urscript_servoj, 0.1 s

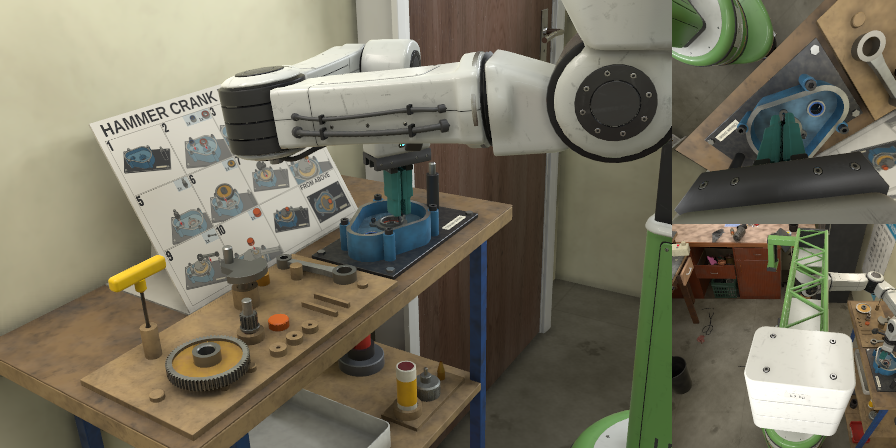R joints 67 84 92 94 -84 -89 -48, 122 -431 934, 1 1 -100, 92 -39 0, 7. Torso joints 412. Base. Camera 983 283 1376, -65 -65 -38, -68 73 -7
servoj([1.1669, 1.4621, 1.6058, 1.6466, -1.4638, -1.5528, -0.8402])
rq_move(236)
set_torso([0.412])
set_base([0.000, 0.000, 0.0000])

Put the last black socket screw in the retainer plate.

servoj([1.1658, 1.4545, 1.6147, 1.6463, -1.4532, -1.5418, -0.8400])
rq_move(255)
set_base([0.000, 0.000, -0.0001])
